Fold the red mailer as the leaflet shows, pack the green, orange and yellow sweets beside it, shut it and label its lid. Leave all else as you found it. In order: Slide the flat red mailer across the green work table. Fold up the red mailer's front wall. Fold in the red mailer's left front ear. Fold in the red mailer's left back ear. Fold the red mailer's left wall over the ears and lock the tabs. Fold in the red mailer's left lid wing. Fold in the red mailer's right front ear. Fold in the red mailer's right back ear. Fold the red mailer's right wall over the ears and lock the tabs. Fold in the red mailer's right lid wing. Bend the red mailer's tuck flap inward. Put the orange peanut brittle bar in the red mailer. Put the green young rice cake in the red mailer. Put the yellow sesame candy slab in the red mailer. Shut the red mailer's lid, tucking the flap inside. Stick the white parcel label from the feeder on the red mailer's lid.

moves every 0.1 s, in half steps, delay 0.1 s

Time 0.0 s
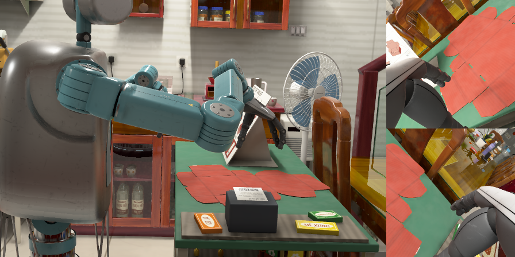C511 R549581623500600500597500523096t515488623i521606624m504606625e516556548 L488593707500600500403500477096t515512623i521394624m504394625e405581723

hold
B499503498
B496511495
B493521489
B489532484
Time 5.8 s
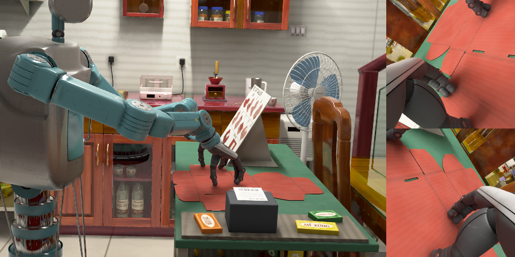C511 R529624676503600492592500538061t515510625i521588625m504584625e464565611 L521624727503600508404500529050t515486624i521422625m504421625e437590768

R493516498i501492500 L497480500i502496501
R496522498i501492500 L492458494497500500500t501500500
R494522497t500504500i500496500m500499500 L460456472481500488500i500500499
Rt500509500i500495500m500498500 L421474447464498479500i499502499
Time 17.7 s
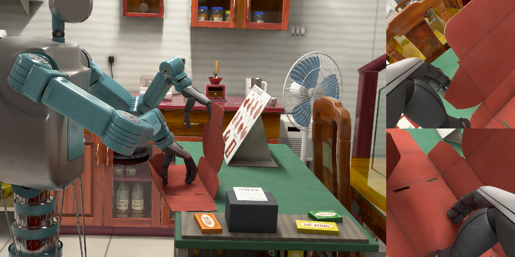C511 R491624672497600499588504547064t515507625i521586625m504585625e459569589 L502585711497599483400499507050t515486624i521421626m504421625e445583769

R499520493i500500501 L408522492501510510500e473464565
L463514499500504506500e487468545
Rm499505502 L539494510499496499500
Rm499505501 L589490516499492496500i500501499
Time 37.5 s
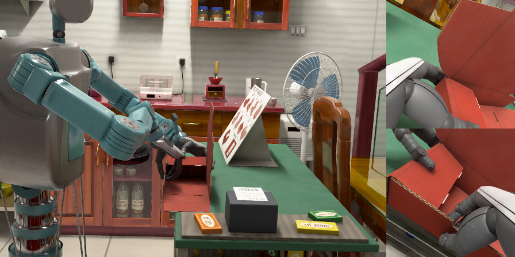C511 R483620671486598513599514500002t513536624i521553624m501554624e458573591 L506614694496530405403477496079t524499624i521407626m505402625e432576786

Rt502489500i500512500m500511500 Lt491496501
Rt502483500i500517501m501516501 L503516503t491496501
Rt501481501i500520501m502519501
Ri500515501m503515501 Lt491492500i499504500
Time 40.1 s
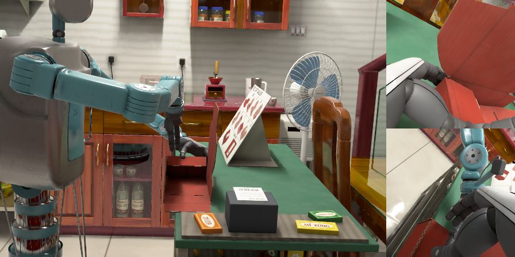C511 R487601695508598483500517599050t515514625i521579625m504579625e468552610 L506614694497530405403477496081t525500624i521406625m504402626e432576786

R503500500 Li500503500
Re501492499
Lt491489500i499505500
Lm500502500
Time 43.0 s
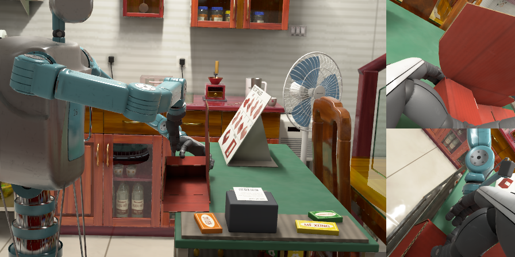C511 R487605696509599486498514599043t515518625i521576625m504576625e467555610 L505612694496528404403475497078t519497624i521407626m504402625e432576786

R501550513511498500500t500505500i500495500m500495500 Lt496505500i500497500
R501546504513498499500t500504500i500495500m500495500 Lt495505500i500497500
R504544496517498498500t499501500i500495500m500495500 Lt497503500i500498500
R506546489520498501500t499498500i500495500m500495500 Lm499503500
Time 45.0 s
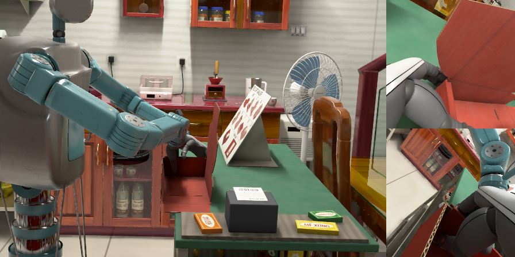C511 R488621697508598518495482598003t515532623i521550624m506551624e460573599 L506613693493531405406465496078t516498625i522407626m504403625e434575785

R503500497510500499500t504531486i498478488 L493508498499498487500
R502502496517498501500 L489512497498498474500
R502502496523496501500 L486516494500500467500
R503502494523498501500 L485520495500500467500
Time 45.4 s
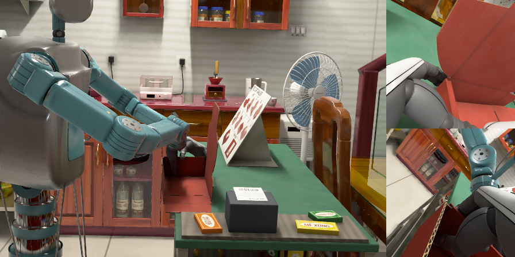C511 R488620697508596526494474597003t516532623i521550624m508551624e458575597 L505613693498531405403477495079t522499625i522407626m504404625e432576785

R503502497516500499500 L486520494499500479500
hold
hold
Rm497488492
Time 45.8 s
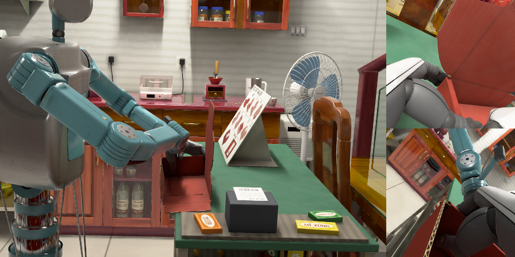C511 R488621696507594534494466594004t516532623i521550624m508551624e455579594 L504613693501530405401488495078t528498625i522406626m504404625e430578786

L495522494502500496500
L495524494502500490500
Rm502490494 L493526495502500485500
L493526495503500486500
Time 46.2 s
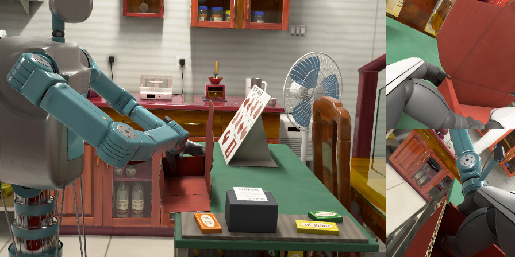C511 R487621696507594534494467594004t514532623i520550624m502551624e455579594 L504613693501530405401491495078t530498625i522406626m504404625e430577786

hold
R507500502m499488493
hold
L495528494502498493500
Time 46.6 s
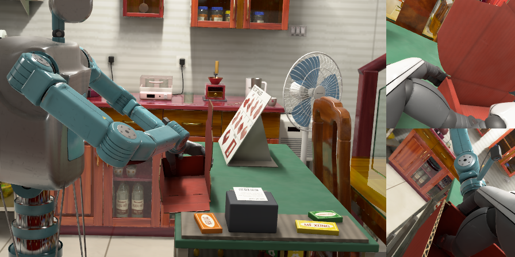C511 R487621696507594534494467594004t515532623i520550624m503551624e455579594 L504613693502531405400493496077t532497625i521406626m504404625e431577786

Rm502490494 L495530494502498487500
L493532495502498482500
hold
Li500501500
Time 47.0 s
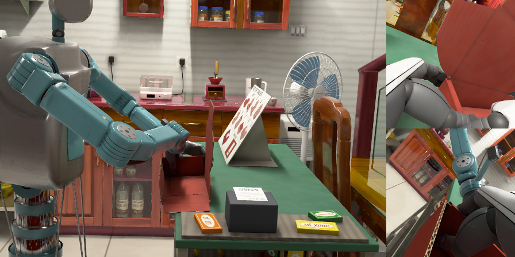C511 R487621696508594534493467594004t515532623i520550624m504551624e455579594 L504614693504530405400499495076t536497624i521406626m504405625e430577786

hold
hold
Rt501517494i499488494m501494497 L493524490502500509500t483504500
Rt500501500i500499500m500499500 L493518487502500523500t480506500i500499500m500499500
Rt500499500i500501500m500501500 L495510486502498528500t484508500i500497500m500498500e475540482
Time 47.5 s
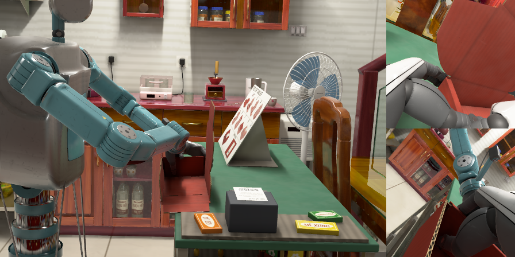C511 R487621696507594534494466594005t515531623i519551624m504551624e455579594 L504614693501531405401489496077t531496625i522405626m504404625e431577786

R506498500t500499500i501502500m499502500 L493506490502498528500t487509500m500498500e478538482
R501488499t499499500i501502500m500503500e506488495 L497508494502498517500t489508499
R499474493t498499500i500503500m500503500 L499508496500498506500t488507499
R495462488499498501500t498493500i500513500m500512500 Lt488505498m499500500
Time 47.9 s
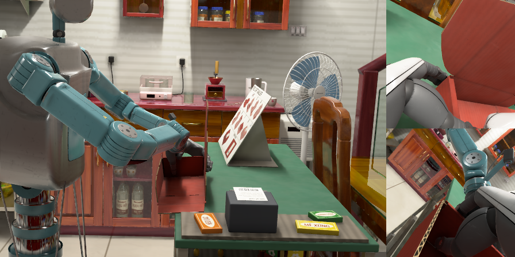C511 R488619696508594534494466594010t516528624i520553625m504553624e456578594 L504614691496531405403475496087t521504625i522402626m505401625e429581784

R492458486493500501500t499487500i500518501m500521500 Lt488503499
R494458484479502501500t500484500i501522500m500528499 L499506501t489500499
R497458481465502500500t500483501i501521501m501525500
R497458481456502500500t500483500i501520500m500519500 Lt490497499
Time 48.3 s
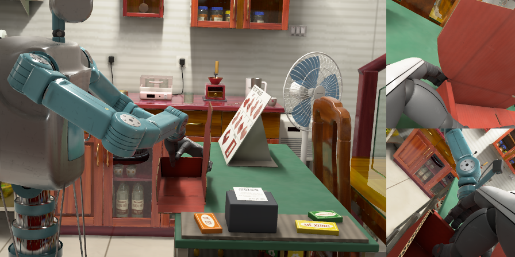C511 R486609691508598520494480598051t515513624i521576625m504581624e461567591 L504613691497531405403474495092t517509624i522402626m504401625e428582784

R499462479458504498500t500483500i500519500m500514501 Lt490496499
R506478454475504496500t501484500i500518500m500514501 Lt490496499
R514492427490500495500t501485499i500517499m500516501 Lt490496500
R520502413499500496500m499512501
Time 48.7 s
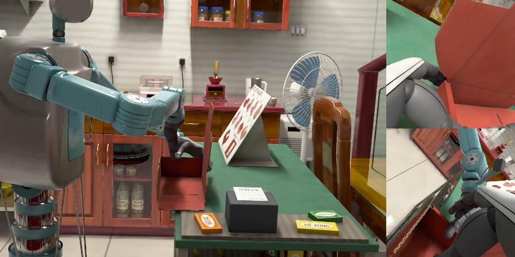C511 R487604681511599501496500600095t515492624i521600626m506604625e463558589 L504613691497531405403474495087t516504624i522402626m504401625e428582783

R526510416500502494500t500496499i500505499m497505500e476496433 Lt489499499
R529538449500500494500m498501500
R532564481500500494500m500499500 Lt489498499
R534580504500500494500
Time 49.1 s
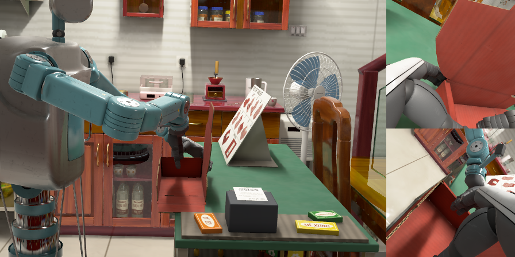C511 R493611670515599501496500600096t515488623i521605624m504608625e460561581 L504613691497531405403474495088t516505624i522402626m504401625e428582783

R531578513500500494500 L499508501
R518554519m500499500 L503504503500502506500
R506530524 L508498503499504514500
R501520521 L514494506499504517500
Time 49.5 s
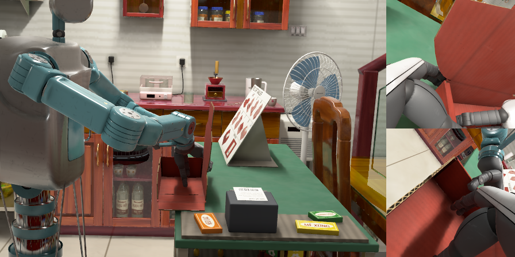C511 R498622673517598501496500600096t515488623i521605624m504607625e459566585 L504613691495531405405470496089t513506624i522402626m504401625e429581784

R501522513 L515492505499504520500t494497500
R500524506 L515488505499504520500t498498501
R497526500 L515488511498504518500t505500501
R499528499 L510492540502506511500t509501501
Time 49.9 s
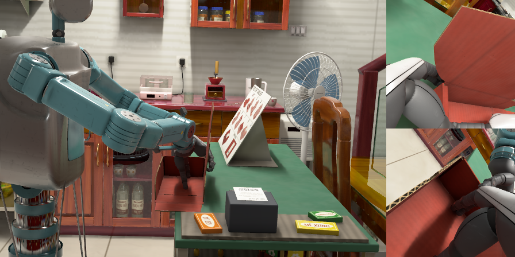C511 R498625675518598503496498600096t515487623i521605624m504606625e459568588 L507611693488529405410457499086t505503624i522402626m504401625e434578783

Ri500501500 L504496572507506505500
R499526496494500503500 L502498591510504502500t505501500
Rt501503501i501502499m501502501 L504496586509506498500
L513488556511510482500
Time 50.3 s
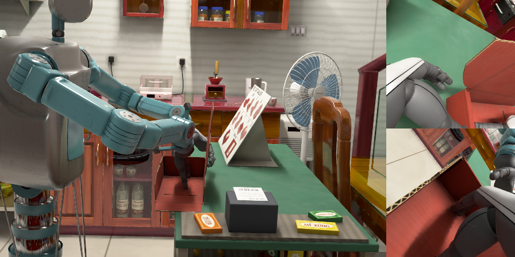C511 R498625676519598503496498600096t514486622i521604625m503605625e459569588 L507610708483533407411453499087t514504625i522402626m504401625e431574788

Rt501504501i501503499m501503501 L523482525511514465500
Rt502504502 L531476510510514458500
Rt502505502i501504499m501503501 L531476507510514455500
Rm501503501 L532476503510516455500
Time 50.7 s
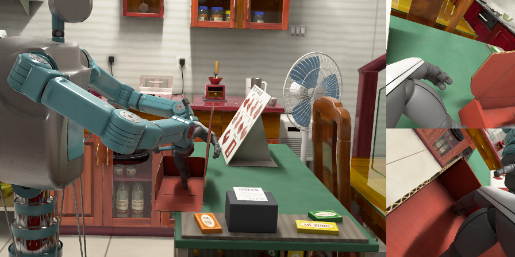C511 R498625676519598503496498600096t515486622i521605624m504605625e459569588 L511606714484544412403477505088t515505624i522402626m504401625e430573789

L540482499510518461500
Rm501503501 L564490493507524475500
Rt502505501 L584496482502530490500
Rm501503501 L581500466500530497500
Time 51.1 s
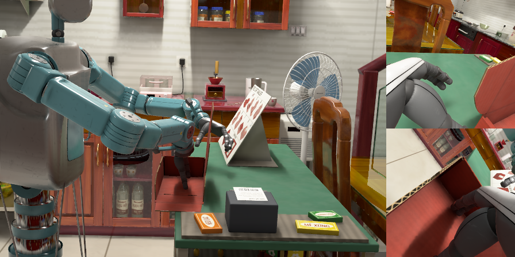C511 R498625675519598503496498600096t515487623i521606624m504606625e459569588 L522603713482553417402499521088t515505624i522402626m504401625e436576783

Rt502505502m501504501 L563502456500522500500
L536504448500510500500
Rt502506502 L516506447e522496471
L504506466
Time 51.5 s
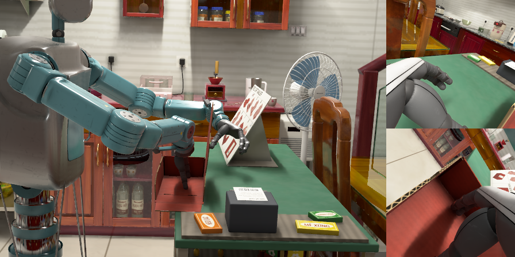C511 R498625675519598503496498600096t515487623i522607624m504606625e459569588 L532603703471553420406500534088t515505624i522402626m504401625e453576765

hold
Ri499500500 L504504502501500501500
Rt502506502i500499501
L503502500500500500500
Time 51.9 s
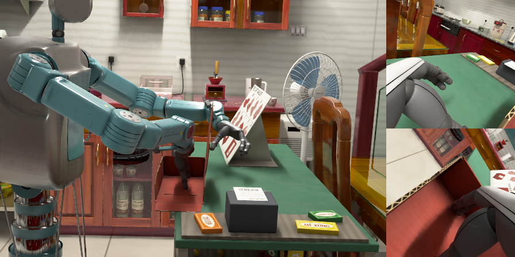C511 R498625675519598503496498600096t515487623i521607624m504606625e459569588 L532603700471553420406500534088t515505624i522402626m504401625e454575764

L501502501
hold
Rt502506502m501504500
Ri500501500
L504502502
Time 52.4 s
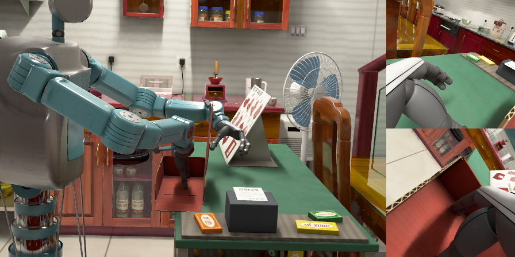C511 R498625675519598503496497600096t515487623i521605624m504606625e459569588 L532603700471553420406500534088t515505624i522402626m504401625e454575764

Rt502506502 L506504503
Ri499500500
hold
hold
Ri500499500 L486502505500506500500t500495500i500505500m500506500
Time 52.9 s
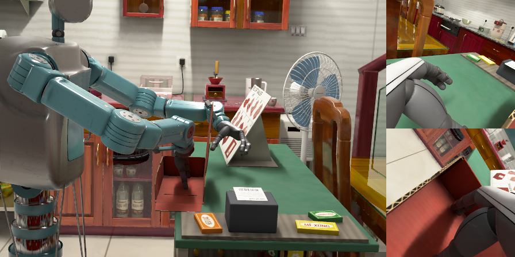C511 R498625675519598503496498600096t515488623i521607624m504606625e459569588 L533603700471553420406500534088t515505624i522402626m504401625e455575763

Rt503506502 L468502510500512500500t500489500i500511500m500512500
L463502513500510500500t500488500i500511500m500512500
Ri500499501 L464500508t500489500i500511500m500512500
L464498506t500489500i500511500m500512500
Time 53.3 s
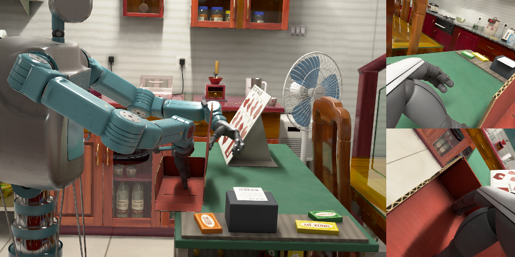C511 R498625675519598503496498600096t515488623i521606624m504606625e459569588 L526603702467554422408500539065t515493625i522413626m504413625e450577768

L465496503t501498500i500502500m500501500
L463492496t502485498i499510499m500505499
L461488487t504472494i499519497m500510498
L460482474500492503500t505463488i499528493m501516496
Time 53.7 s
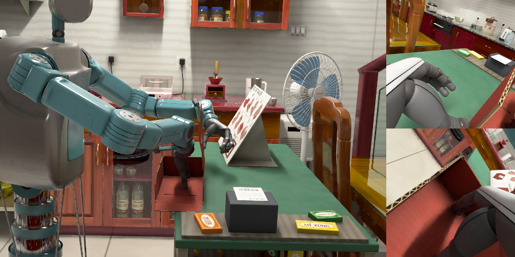C511 R498625675519598503496498600096t515488623i521606624m504606625e459569588 L519602702467554422408500539048t513482624i521420626m504419625e445577773

Ri500498501m500504501 L462480464500480503500t501511502i500497501m500501501
Rm500504500 L473484462500468500500t500527506
L485490463500460500500t499539508
Ri500499500 L486496464499470501500t503534504e491484519
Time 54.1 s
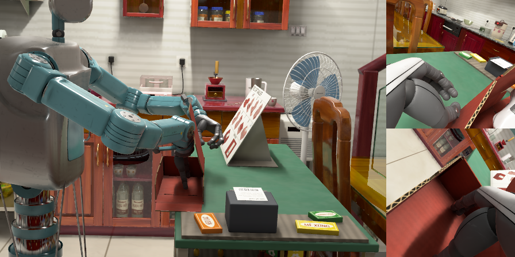C511 R497625676518598503495498600096t515487623i522605624m505609625e459569588 L513597696482554418402500522025t512466621i521427625m504425625e438575783

L487502471496488501500t505533502e498492507
Rm498499501 Lt507531501
Rt504509503m498498501 L493510487t508529500
Rm498496501 Lt509527499
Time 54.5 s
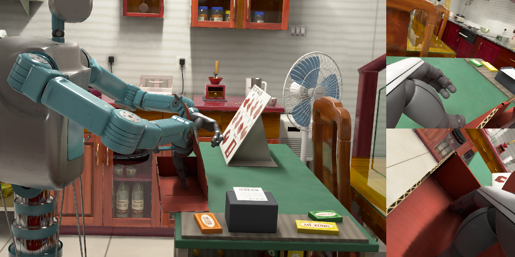C511 R496625676517598504493497600096t514486622i526604625m505611625e459569588 L512595694490553416401501513040t511479624i521424626m504424625e438573784

Rt505510503i494502499 Lt509527499
Rm498495502 Lt509526498
Rt507511504i493503499m498494502
Rt507512504m499493502 Lt508524498
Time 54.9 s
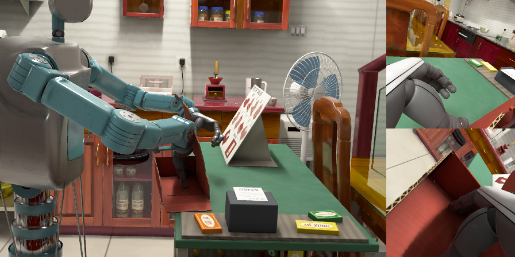C511 R496625676517598504492497600096t513485622i526603625m504611625e459569588 L513595694489553416401501513045t514483625i521424626m504424625e438573784

Rt508512504i492504498m499492501 Lt507522498
Rt509513504i491503498m499491501 Lt507521498
Ri494502499m497490502 Lt506518498
Rt507514504i496502499 Lt505516498
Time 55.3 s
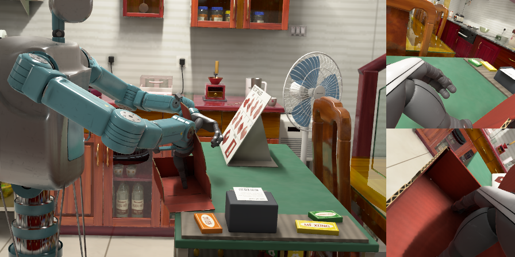C511 R497625676518598504493498600096t514485622i519606624m505611624e459569588 L512595693489553416401501513050t518489625i521424626m504424625e438573784

Rt507514504i497502499m497489503 Lt504514498
Rt507514504 Lt504512498
Rt507515504i503500500m499489503 Lt503510498
Ri505499501 Lt503507498
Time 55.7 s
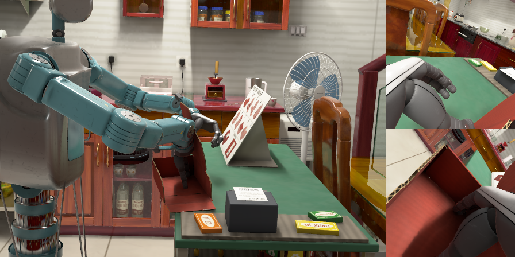C511 R497624676518598503494498600096t515486622i515607623m503609624e459568588 L512596693489553416401500514051t519489624i521424626m504424625e438573784

Rm500489504 Lt503505498
Rt506516505m499488504 Lt502505499
Ri503499501m499488504 Lt501506499
Rm498487503 Lt501505500
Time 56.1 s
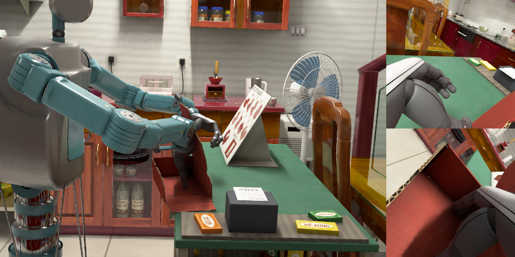C511 R497625676518598503494498600096t516487623i520606624m505609625e459569588 L512596693488553416401500514047t517485622i521424626m504424625e438573783

Rt505515504 Lt501505500
Lt501505500
Rt505516504m499487502 Lt501504500
Rt504515504 Lt502503500
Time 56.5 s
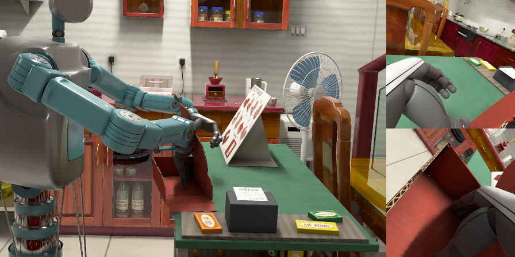C511 R498625676519598503495498600096t516487623i522606624m503607626e459569588 L512596692488553416401500514046t516485622i521424626m504424625e438573784

Rt504515504 Lt502502500
Ri500498501m501491502 L514506501t502501501
Rt503515504 L530506505t501500501
Ri499498501m502495502 L541506512t500499501
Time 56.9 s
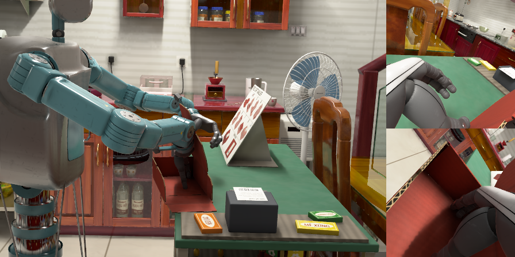C511 R498625676519598503495498600096t517488623i522607624m502602626e459569588 L512596692488553416401500514046t517485622i521424626m504424625e438573783

R499528496t502514504 L543504514t499498501
R509528495495504510500m502496502 L543506520500502500500t499498501
R521528494496508517500t501513503m503497502 L539512527501510501500t498499501
R530528494495510518500m502497502 L534514531500514500500
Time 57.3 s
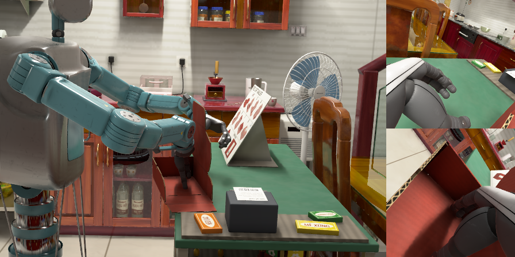C511 R498625676517598503496497600096t517489623i522605624m504602626e459569589 L520597695488553416401500514045t517484624i521424626m504424625e442574780

R533528491495512521500t500510502i500501500m500497501 L534514531500514500500
R533530489495512521500t498509502 L534514531500514500500
R533530489496510520500t497507501m498496501 L533512530500514500500
R523530490497508511500t496505501 L523510519500510500500
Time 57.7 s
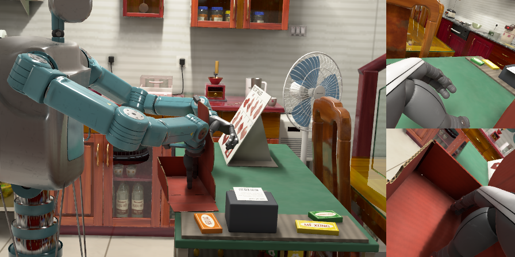C511 R504624675504600502504498600096t520493625i521605624m507606626e461568594 L526599702479553418403500525045t515483624i521424626m504424625e446576774

Rt495504501m497496502 L512506508
R503530492t495503500m497496501 L504504502
R500530492496500504500t495502500m496496501
Rt495501499
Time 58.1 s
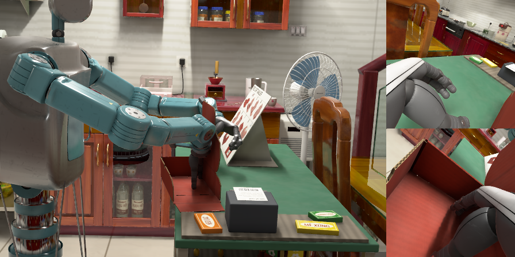C511 R507624675500600502507498600096t518493625i521604625m506606625e462568597 L529600705475553419404500529045t515483624i521424626m504424625e449575771

Rt495501500
Rt495500500m497497502
Rt495500500
Rt495499499
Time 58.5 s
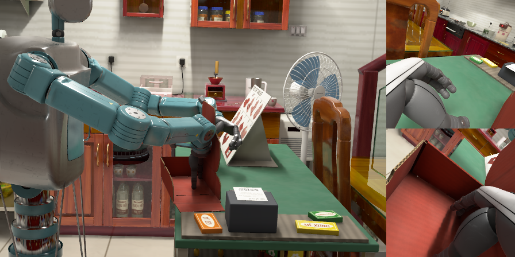C511 R506624676499600502507498600096t516492624i521604625m504605625e462568597 L529600705476553419404500529045t515483624i521424626m504424625e449575771

Rt495498499m497498502 L504504499
Rt495497499
Rm497499501
Rt496497498
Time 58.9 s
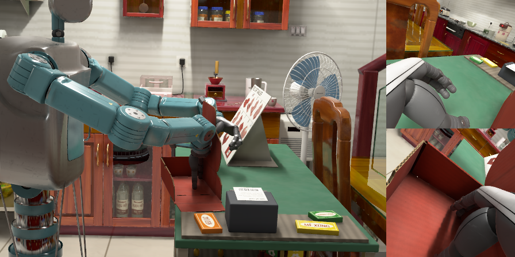C511 R506624676499600503507497600096t514491624i521604625m504605626e462568597 L529600705476553419404500529045t515483624i521424626m504424625e449575771

Rt497496498
Rt497496498m498500501 L497502503500498500500
Rt497496498 L478502512500494500500
L464502520500492500500
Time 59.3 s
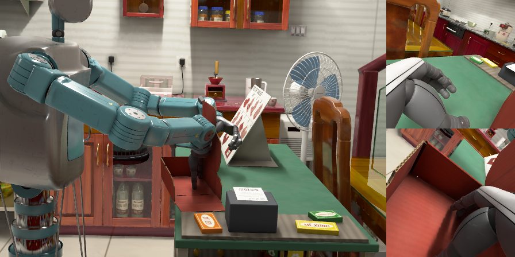C511 R506624676499600503507497600096t515490623i521604625m504605625e462568597 L528600705477553419404500528045t515483624i521424626m504424625e448575772

Rm498501501 L457500521500492500500
L458500517500492500500
L461502508
Rm498501501 L465504497
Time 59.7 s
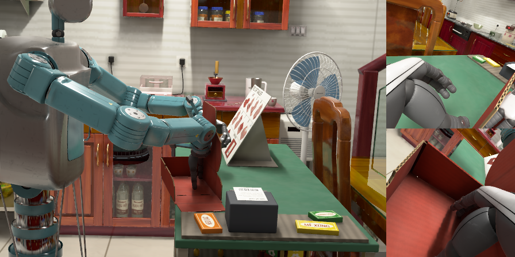C511 R506624676499600503507497600096t514490623i521604625m504605625e462568597 L517600709482553417402501522044t515483624i521424626m504424625e437575783

Rm498502501 L468504489500500503500e481490520
Rt499497498 L470504482e485488519
Rt500498499 L471502475500496500500
Rt502498499 L474502469500490500500
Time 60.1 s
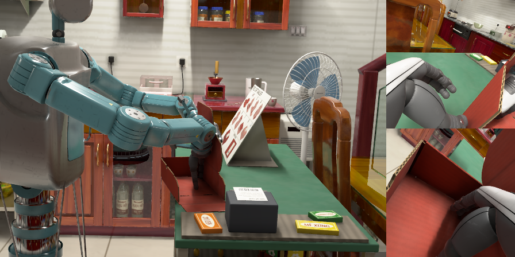C511 R507625675500600503507497600096t511489622i521604625m504608625e462568597 L511600706482553417402500521041t514480624i521424626m504424625e434574786

Rt501498499 L480498461501482501500t502504501
Rt506498500m499498502 L486494458500474503500t503504501
Rt502498500 L493492460497470500500t503504501e490522493
Rt506498500m499497502 L501494466499468499500t504503501e481556474
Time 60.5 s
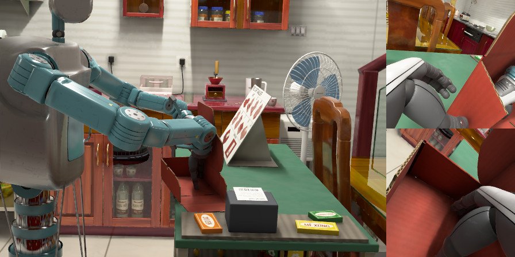C511 R507625675500600504507496600096t511489621i521604625m504608625e462568596 L507599699494554416400499506044t514483624i521424626m504424625e432571789

Rt502498500m499497502 L509496478499470499500
Rt505498500
Rt501498500m499496502
Rt505498499 Lt503501500
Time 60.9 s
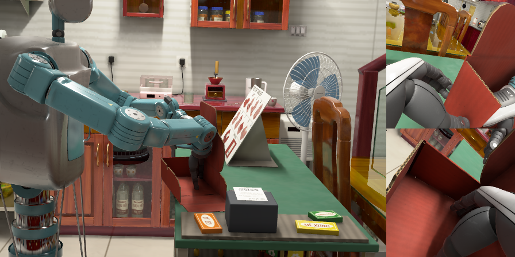C511 R507625675500600504507496600096t511489622i521604625m504608625e462568597 L508598695508553416400500491045t514484625i521424626m504424625e429580785

Rt501499499
Rt505498499m499496501 L506500497499498501500t502499500i500506500m500505500
Rt502500500m499495501 L507500496499496501500t501499500
Rt505501501 L507500496500496500500i500507500m500505500
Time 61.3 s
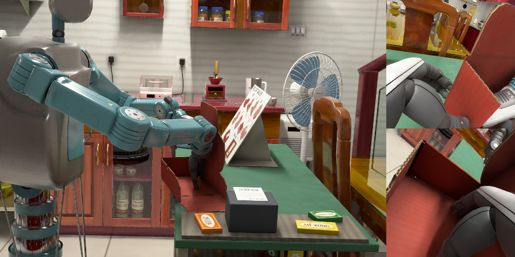C511 R507625675500600504507496600096t512488621i521604625m504608625e461568597 L509598695509553416401500490041t514483625i521428626m504427625e429581784

Rt500503502m500495502 L507502496500496500500i500507500m500505500
Rt500504502m500494502 L507502496500496500500i500507500m500505500
Rt501504501 L507502496500496500500i500507500m500505500
Rt505503501 L507500496501496501500i500507500m500505500
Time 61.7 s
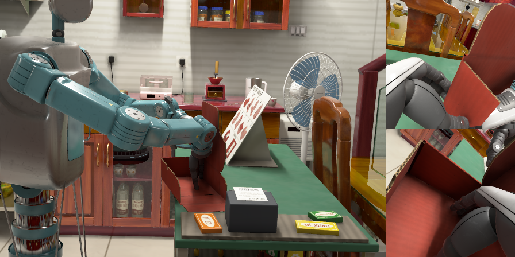C511 R507625675500600504507496600096t511489622i521604625m504608625e462568597 L509598694511553416401500488035t514483625i521435626m504432625e429582783

Rt502503501m500493503 L507500496501496501500m500505500
Rt506503502m500492503 L507500496500496500500i500501499m500505500
Rt501503501 L507502496500496500500m500505500
Rt502503501 L507502496500496500500m500505500
